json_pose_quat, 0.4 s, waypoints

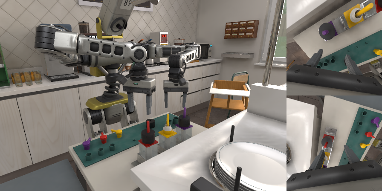R 461 -105 1027, 1 0 -100, -89 -46 -1, 62. L 420 127 978, 0 0 -100, -65 -76 0, 72. Base. Camera 977 -457 1279, -78 56 -30, 59 81 -2
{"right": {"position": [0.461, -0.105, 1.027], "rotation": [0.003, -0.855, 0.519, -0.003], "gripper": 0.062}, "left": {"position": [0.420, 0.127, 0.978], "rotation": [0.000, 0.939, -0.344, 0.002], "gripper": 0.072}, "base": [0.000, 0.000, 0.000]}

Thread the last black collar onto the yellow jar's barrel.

{"right": {"position": [0.335, -0.147, 0.950], "rotation": [0.001, -0.951, 0.310, 0.002], "gripper": 0.054}, "left": {"position": [0.304, 0.117, 0.914], "rotation": [0.000, 0.993, -0.118, 0.002]}}
